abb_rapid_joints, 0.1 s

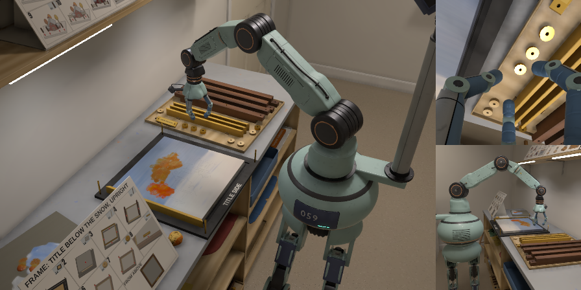R joints 109 54 76 8 53 70, -213 -577 114, 1 1 -100, -100 6 -1, 51, tips 0 -17 147, 36 21 147, -35 21 147. Torso joints 299. Base. Camera 1201 148 1110, -74 -33 -59, -41 91 1
MoveAbsJ [108.9,53.7,76.5,7.7,52.9,69.5], vmax, fine, tool0;
g_MoveTo 50.5;
Set_thumb [0.0,-17.3,146.8];
Set_index [35.7,20.8,146.6];
Set_middle [-35.4,21.2,147.1];
Set_torso [299.0];
Set_base [0.0,0.0,0.0];

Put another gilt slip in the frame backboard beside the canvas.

MoveAbsJ [113.5,58.1,68.5,7.2,56.4,66.1], vmax, fine, tool0;
g_MoveTo 50.4;
Set_index [35.8,20.7,146.5];
Set_middle [-35.6,21.2,147.1];
Set_base [0.2,0.0,0.0];
